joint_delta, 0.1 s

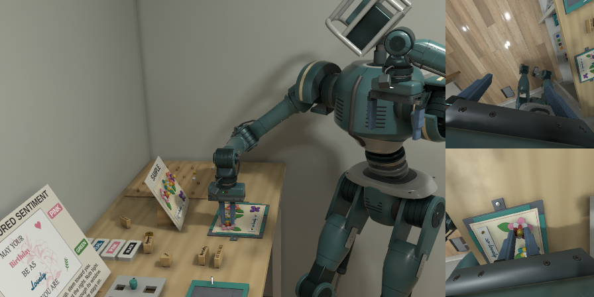R joints 35 41 -44 100 -127 100 0, 441 -250 35, -1 -1 -100, 63 -78 0, 19. L joints 124 60 -84 119 -56 111 -113, 319 239 408, 0 0 -100, 0 -100 0, 110. Torso joints 404. Base. Camera 1398 903 790, -60 -73 -33, -76 65 -4

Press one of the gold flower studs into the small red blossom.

R501532519534526517502504 L500499500501500500501500 B500500500
